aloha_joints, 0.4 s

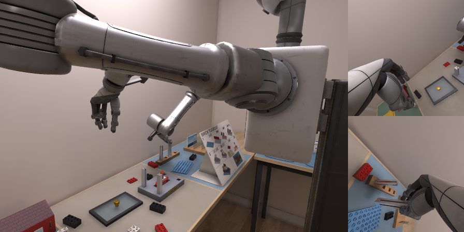R joints 80 37 -113 87 56 -94 94, 670 -307 970, -34 -61 -71, 87 -49 1, 13, tips 16 37 135, 26 67 137, 8 66 138, -11 41 63. L joints 75 81 -63 123 -111 69 -121, 543 242 1198, -1 0 -100, -100 10 1, 47, tips 13 -19 134, 26 -82 136, 7 -83 136, -11 -43 71. Torso joints 869. Base. Camera -23 701 1387, 54 -82 -21, -83 -55 2
[1.302, 1.416, -1.104, 2.145, -1.931, 1.196, -2.110, 0.46, 0.013, -0.019, 0.134, 0.026, -0.082, 0.136, 0.007, -0.083, 0.136, -0.011, -0.043, 0.071, 1.394, 0.639, -1.980, 1.522, 0.971, -1.645, 1.640, 0.13, 0.016, 0.037, 0.135, 0.026, 0.067, 0.137, 0.008, 0.066, 0.138, -0.011, 0.041, 0.063, 0.869, 0.000, 0.000, 0.000]

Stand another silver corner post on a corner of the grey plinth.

[1.300, 1.416, -1.104, 2.145, -1.932, 1.195, -2.110, 0.46, 0.013, -0.019, 0.134, 0.026, -0.082, 0.136, 0.007, -0.084, 0.136, -0.011, -0.043, 0.071, 1.422, 0.534, -1.945, 1.494, 1.284, -1.814, 1.888, 0.00, 0.019, 0.052, 0.130, 0.025, 0.064, 0.135, 0.007, 0.056, 0.134, -0.011, 0.041, 0.064, 0.869, 0.000, 0.000, 0.000]
